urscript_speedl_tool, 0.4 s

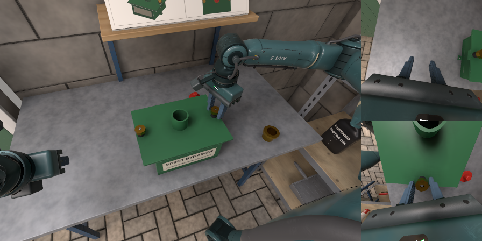R 125 435 395, 0 100 -1, -59 1 80, 36. L -284 399 188, -14 85 52, 97 0 26, 40. Base. Camera 552, 2 78 63, 100 -3 0

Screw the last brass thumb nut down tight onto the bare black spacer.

speedl(in_tool([0.000, 0.000, 0.000, 0.00, 0.00, -0.01]), a=5) # right
rq_move(188) # right
speedl(in_tool([0.000, 0.000, 0.000, 0.00, 0.00, 0.00]), a=5) # left
rq_move(162) # left
set_base([0.000, 0.000, 0.000])
